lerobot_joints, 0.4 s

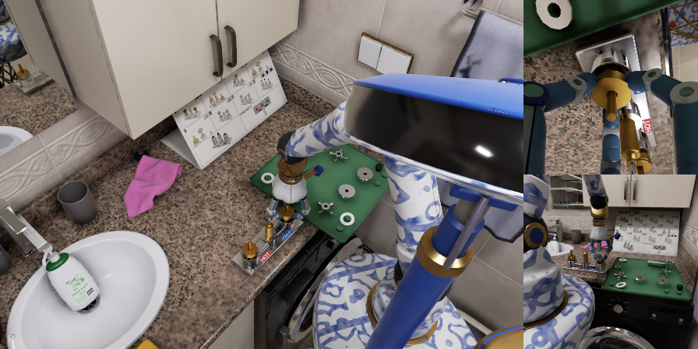R joints -24 20 3 122 -1 37 -139, 396 170 69, 0 0 -100, -97 23 0, 31, tips 0 -23 146, 22 12 146, -20 12 146. Torso joints 569. Base. Camera -260 428 1071, 61 -17 -77, -26 -97 1
{"j1.pos": -24.5, "j2.pos": 19.9, "j3.pos": 2.7, "j4.pos": 122.5, "j5.pos": -1.4, "j6.pos": 37.3, "j7.pos": -138.8, "grip.pos": 22, "thumb_x.pos": 0.0, "thumb_y.pos": -23.1, "thumb_z.pos": 145.8, "index_x.pos": 21.6, "index_y.pos": 12.1, "index_z.pos": 145.8, "middle_x.pos": -19.8, "middle_y.pos": 11.9, "middle_z.pos": 146.0, "t1.pos": 569.4, "forward.pos": 0.0, "left.pos": 0.0, "turn_left.pos": 0.0}

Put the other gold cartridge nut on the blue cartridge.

{"j1.pos": -33.0, "j2.pos": 20.0, "j3.pos": -6.7, "j4.pos": 122.6, "j5.pos": 3.5, "j6.pos": 37.2, "j7.pos": -94.8, "grip.pos": 11, "thumb_x.pos": 0.0, "thumb_y.pos": 9.4, "thumb_z.pos": 125.6, "index_x.pos": -17.4, "index_y.pos": -10.3, "index_z.pos": 114.8, "middle_x.pos": 17.9, "middle_y.pos": -12.0, "middle_z.pos": 114.2, "t1.pos": 569.4, "forward.pos": 0.0, "left.pos": 0.0, "turn_left.pos": 0.0}
